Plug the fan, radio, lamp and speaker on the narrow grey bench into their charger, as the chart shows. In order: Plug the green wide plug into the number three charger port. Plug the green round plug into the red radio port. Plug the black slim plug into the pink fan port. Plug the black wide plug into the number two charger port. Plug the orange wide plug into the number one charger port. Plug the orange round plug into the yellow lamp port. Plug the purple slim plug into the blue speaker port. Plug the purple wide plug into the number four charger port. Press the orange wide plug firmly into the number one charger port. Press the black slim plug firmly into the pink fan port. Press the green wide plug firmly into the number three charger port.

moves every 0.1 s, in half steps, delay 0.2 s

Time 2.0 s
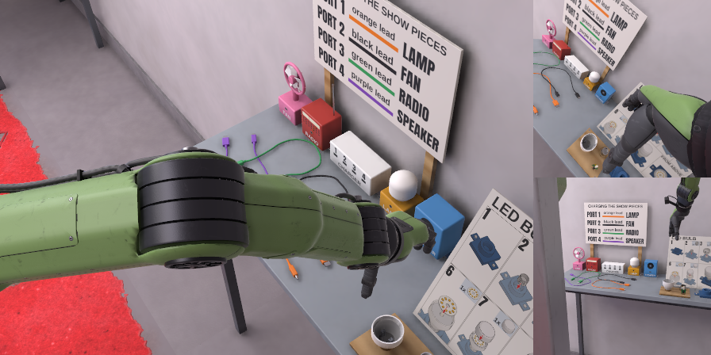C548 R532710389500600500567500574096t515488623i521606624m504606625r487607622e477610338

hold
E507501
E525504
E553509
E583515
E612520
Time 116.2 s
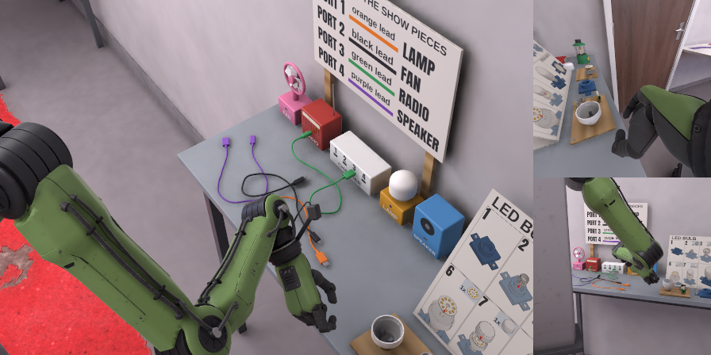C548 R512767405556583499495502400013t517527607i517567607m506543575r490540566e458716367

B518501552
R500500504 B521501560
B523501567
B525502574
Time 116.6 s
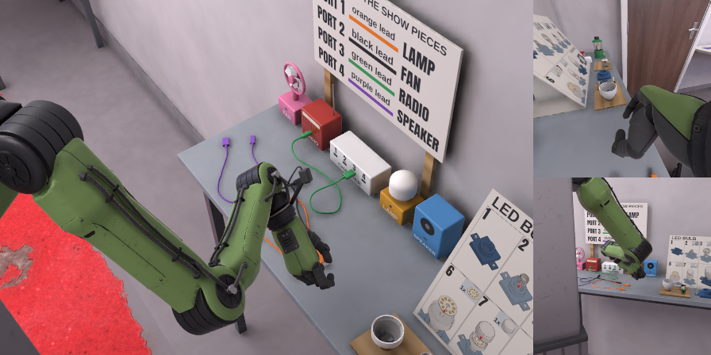C548 R511767434555583507510502400013t517527607i517567607m506543575r490540566e463716388

B527502578
B527502578
B527502578
B526502576
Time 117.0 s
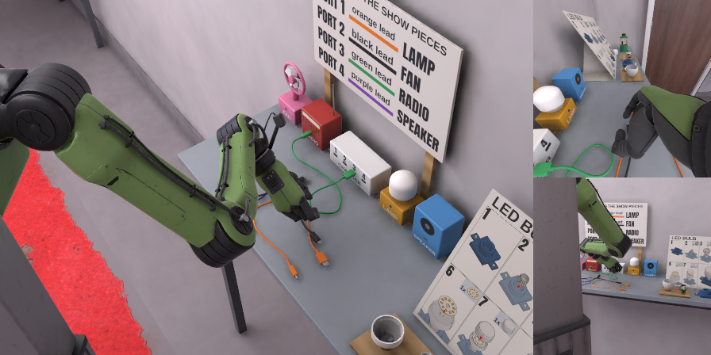C548 R501767477552583519532502405013t517527607i517567607m506543575r490540566e465717421

B525502572
B523502565
B520501557
B517501547
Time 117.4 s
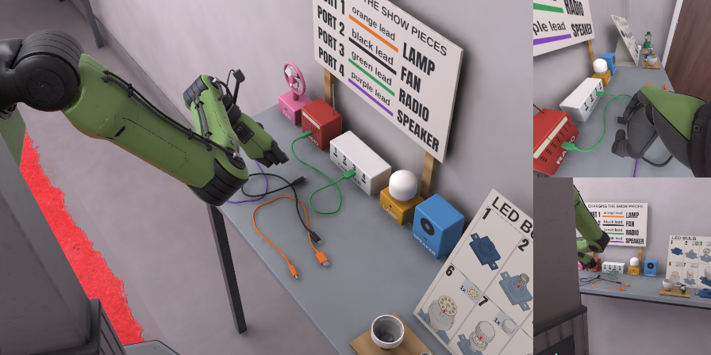C548 R483767515547583530552502414013t517527607i517567607m506543575r490540566e460717453

B513501538
B509501526
R501500497 B505501514
R502500495 B504501504
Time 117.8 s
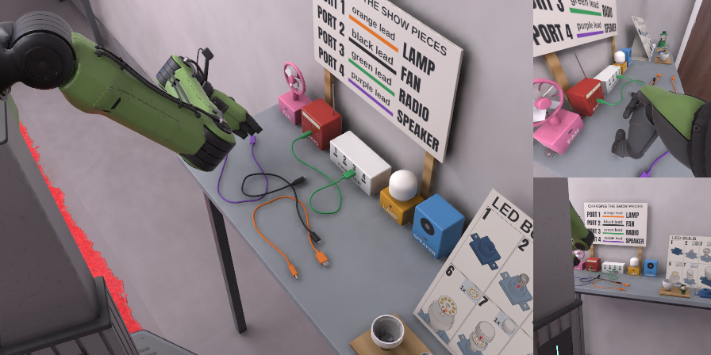C548 R470767534543583535561502421013t517527607i517567607m506543575r490540566e455717470

B510500499
R500500500 B522500498
B534500499
B544500499
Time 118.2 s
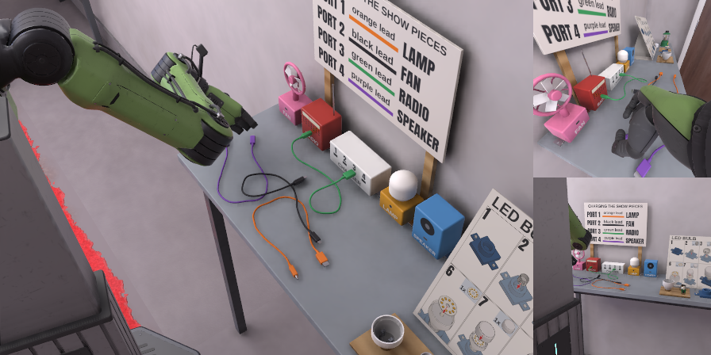C548 R468767538543583536562502422013t517527607i517567607m506543575r490540566e453716474

B553500498
B560500498
B564500498
B566500498
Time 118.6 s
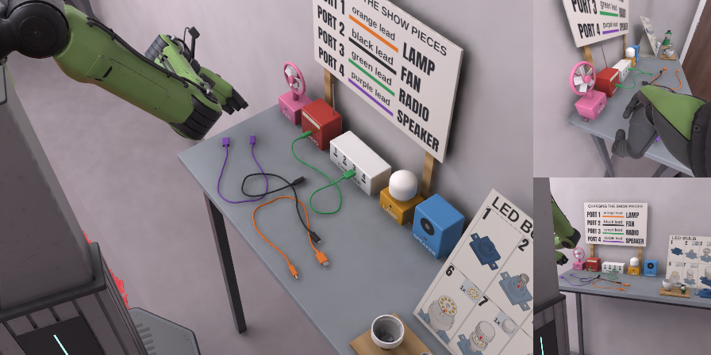C548 R461767560543583536562502422013t517527607i517567607m506543575r490540566e446716495

B566500499
B564500499
B559500499
B553500499
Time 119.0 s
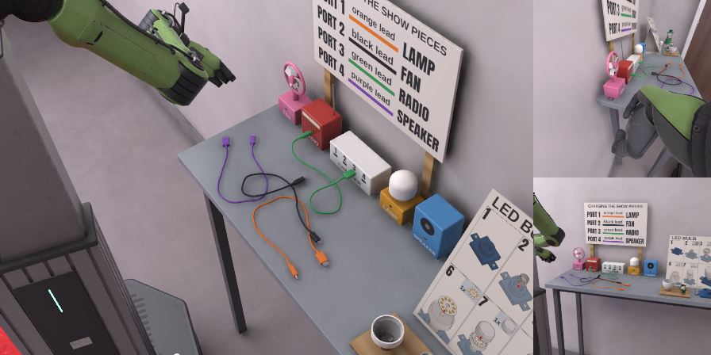C548 R452767587543583535562502421013t517527607i517567607m506543575r490540566e437716522

B545500499
B536500500
B525500500
B512500500
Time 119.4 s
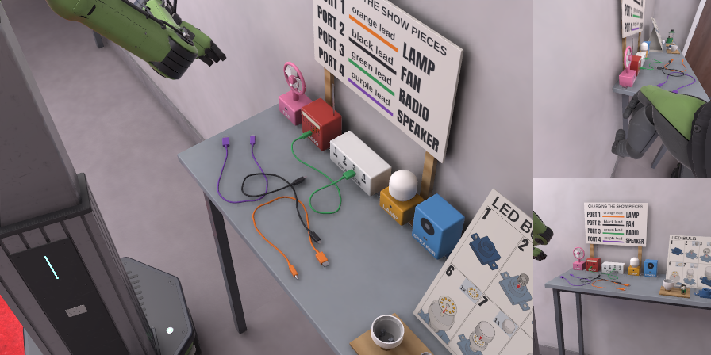C548 R447767606543583535562501421013t517527607i517567607m506543575r490540566e431716541

B503500498
B500500492
B499500482
B499500472
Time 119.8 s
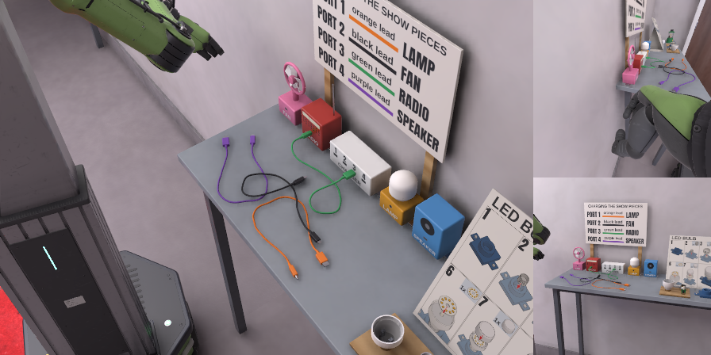C548 R447767607543583535561502420013t517527607i517567607m506543575r490540566e431716543

R500500500 B500500463
B500500454
B500500446
B500500438
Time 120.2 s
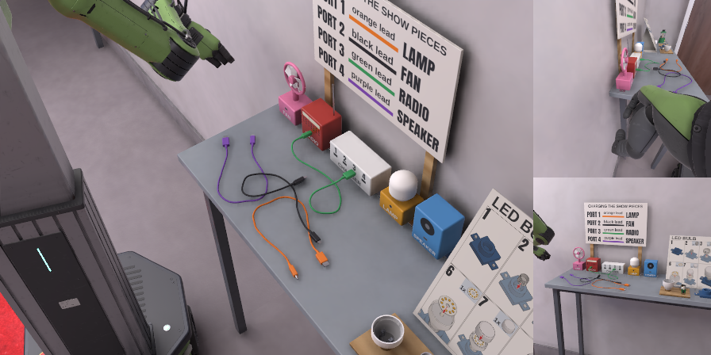C548 R457767595547583530552501414013t517527607i517567607m506543575r490540566e435716532

R502500499 B500500432
B500500428
B500500424
B500500421
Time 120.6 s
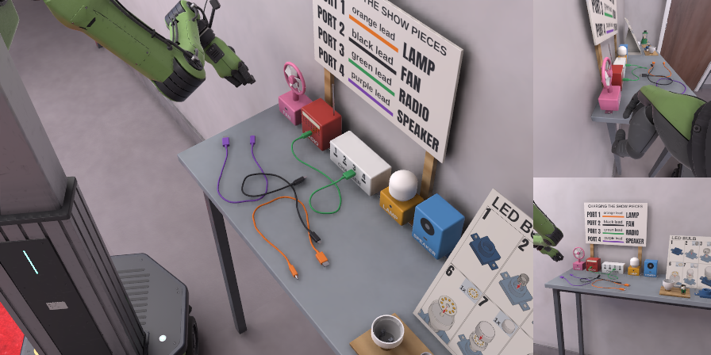C548 R474767570552583520534501406013t517527607i517567607m506543575r490540566e439716513

B500500419
B500500418
R498500499 B500500418
B501500419
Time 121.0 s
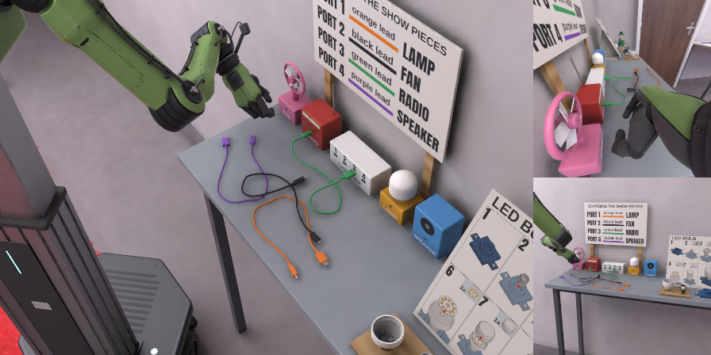C548 R486767536555583507510502401013t517527607i517567607m506543575r490540566e438716490

B501500423
B500500427
B500500432
R500498500 B500500438
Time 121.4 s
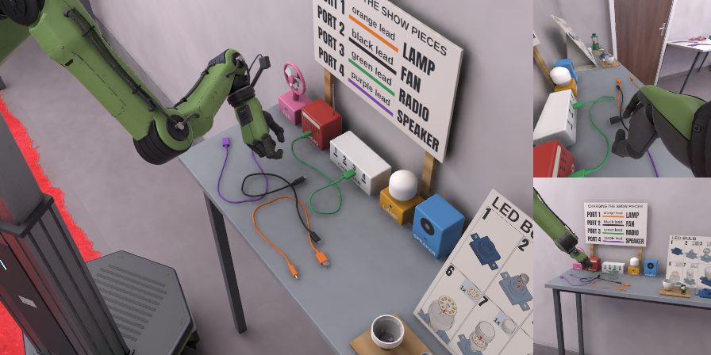C548 R489767502555583494487502401013t517527607i517567607m506543575r490540566e433716468

B500500445
B500500453
B500500462
R500498502 B500500470
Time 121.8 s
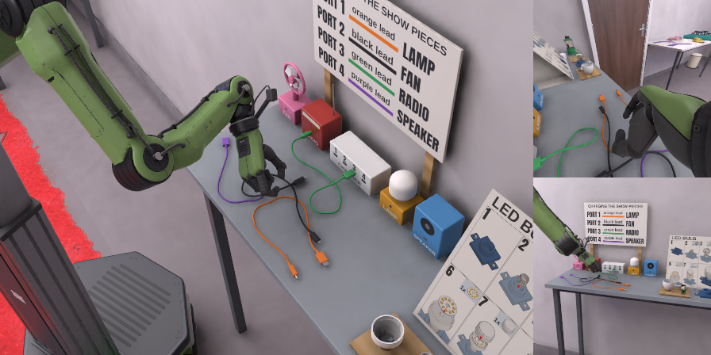C548 R487767477554583485471502404013t517527607i517567607m506543575r490540566e425716453

B500500479
B500500489
R500500502
hold
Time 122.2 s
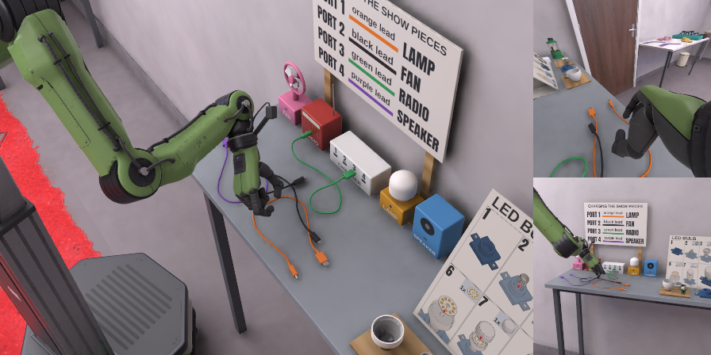C548 R485767467552583481464502407013t517527607i517567607m506543575r490540566e422716447

hold
hold
hold
R500504500
R500518500e500518500
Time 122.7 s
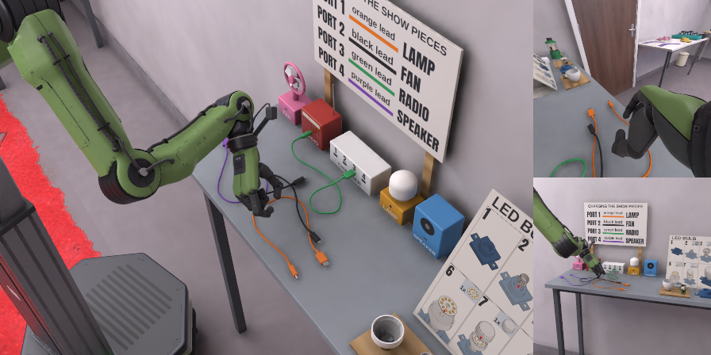C548 R485767468552583481464502407013t517527607i517567607m506543575r490540566e422716448

R500532502e500534500
R500538502e500542500
R500532502e500534500
R500518500
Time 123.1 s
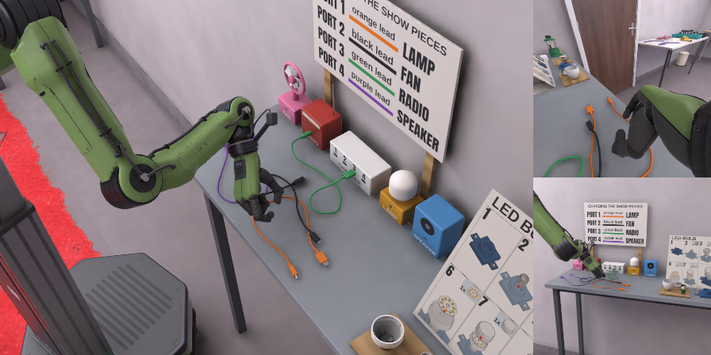C548 R485773468552583481464502407013t517527607i517567607m506543575r490540566e422722448

hold
hold
hold
hold
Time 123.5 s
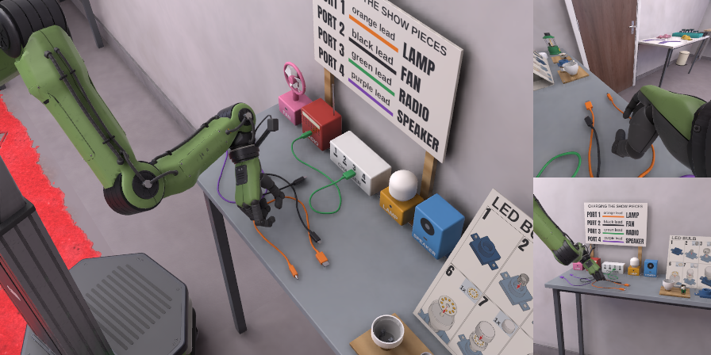C548 R485775468552583481464502407013t517527607i517567607m506543575r490540566e422724448

R513500493496506500500
R530500485494512501500
R544500481494516501500
R549500479494520501500
R540498480496518502500
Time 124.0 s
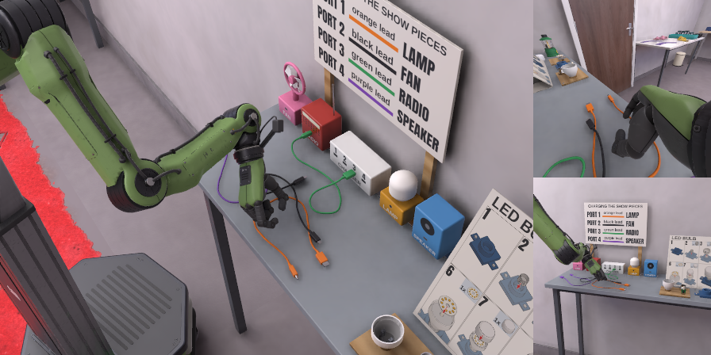C548 R489776465551583476459499409013t517527607i517567607m506543575r490540566e426724452

R528498485498512502500
R513498491
hold
R500498500500500498500
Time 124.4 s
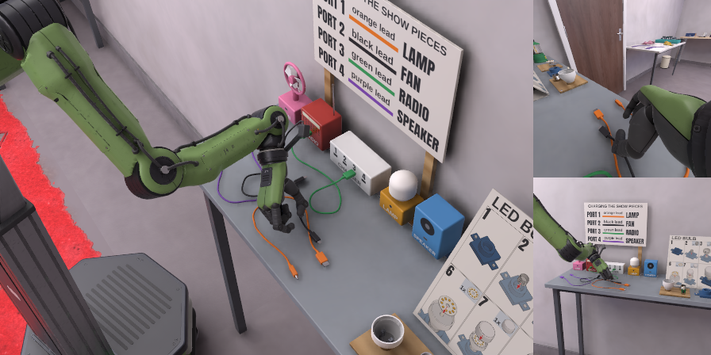C548 R497776461546583468449496414013t517527607i517567607m506543575r490540566e431724457

hold
R500500500500500500500
hold
hold
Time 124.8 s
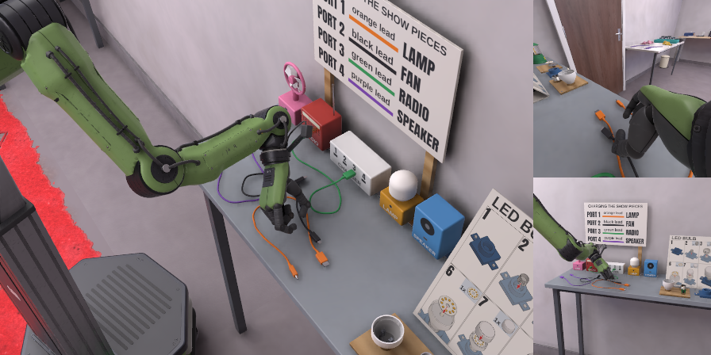C548 R497775461547582468449496414013t517527607i517567607m506543575r490540566e431724457

hold
hold
R498500500
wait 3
R519504494
R538508488502500500500
R540518488504500500500
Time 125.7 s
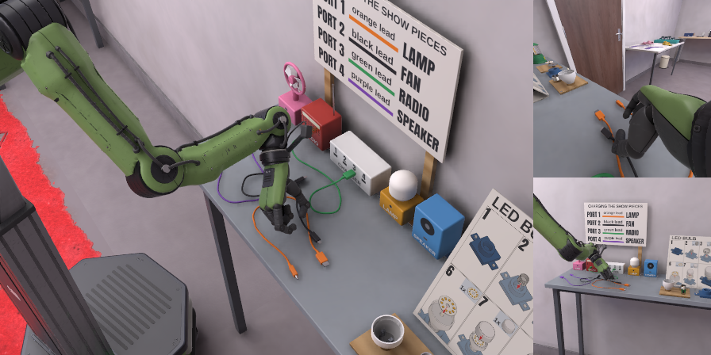C548 R498776461547583468449496414013t517527607i517567607m506543575r490540566e432723457

R531530491506500503500
R517530494
R506524497504500500500
R500518500
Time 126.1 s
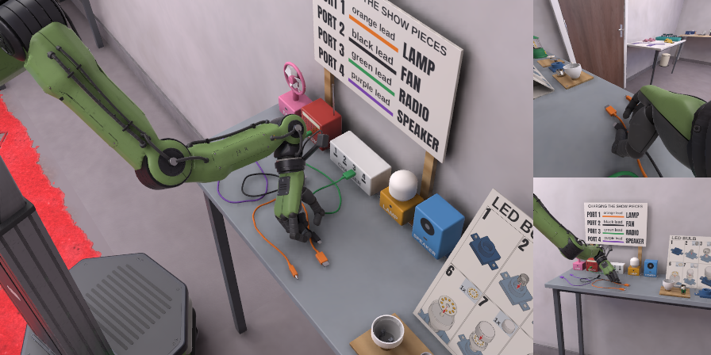C548 R505781458545584471448498414013t517527607i517567607m506543575r490540566e435723461

R502512502502500500500
R511506507504496502500
R519502512504490504500
R523500515503488506500
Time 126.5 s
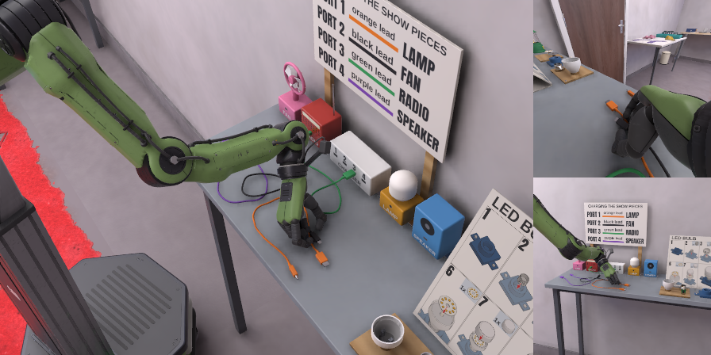C548 R506784459545585473449500414013t517527607i517567607m506543575r490540566e435723463

R521500514503490508500
R513504509503494506500
R504510504
R500508500
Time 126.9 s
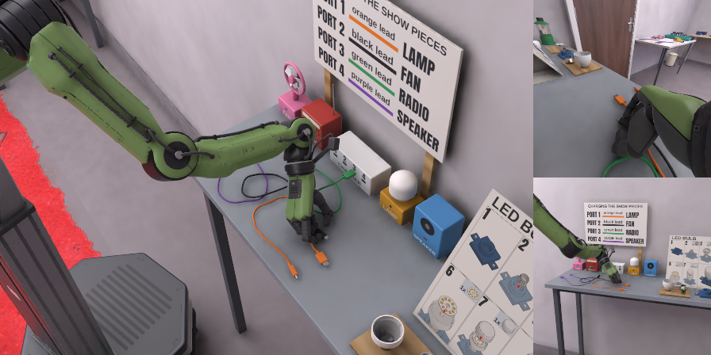C548 R510785462542588479456500410013t517527607i517567607m506543575r490540566e438722466

R500504500
hold
R500504500500500502500
hold
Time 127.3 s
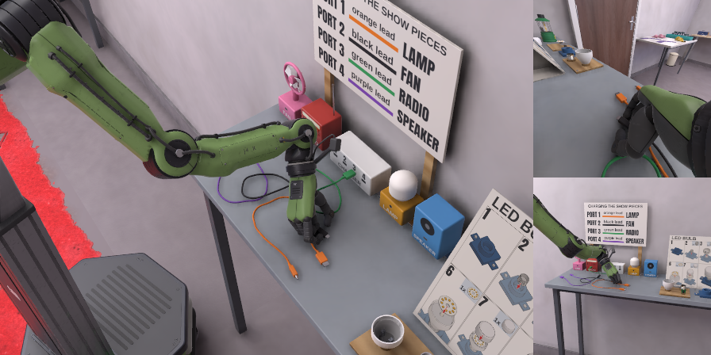C548 R510785462542588480456501410013t518527606i517567607m506543575r490540566e438723466

Ri500499501
hold
hold
hold
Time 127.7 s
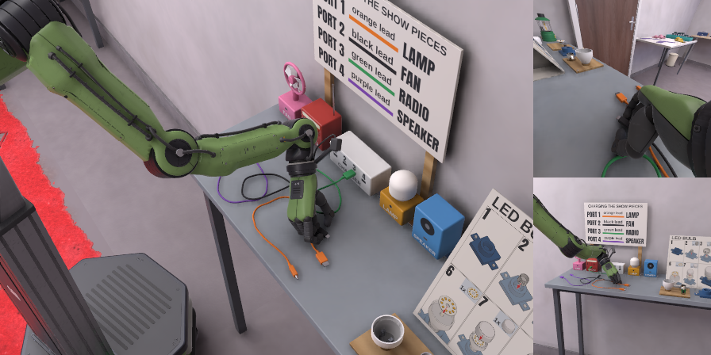C548 R510785462541589480456500410012t518528606i518567608m506543575r490540566e438722467

hold
R494504499t499504500i500496500
R488504501t500505500i501495500
R488504501498500500500
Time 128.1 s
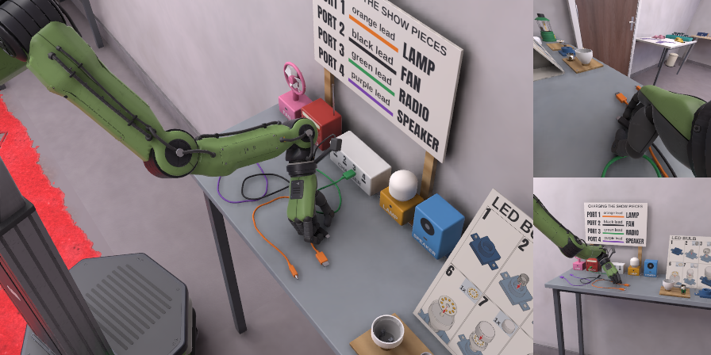C548 R510785462542589480456500410012t518528606i518566608m506543575r490540566e438723466

Ri500495500
R496502500500500500500i500495500
Rt499501500
Rt499499500i500499500
